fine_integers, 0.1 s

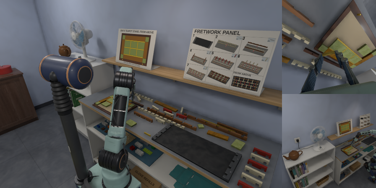R 493 410 70, 22 32 -92, -83 56 0, 49. Base. Camera -286 -521 694, 63 64 -43, 70 -72 -4
49338,41000,6976,-13046,24545,2556,4864,0,0,0

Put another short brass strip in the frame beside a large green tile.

46056,44539,6876,-15277,23166,3406,3808,-1,3,1
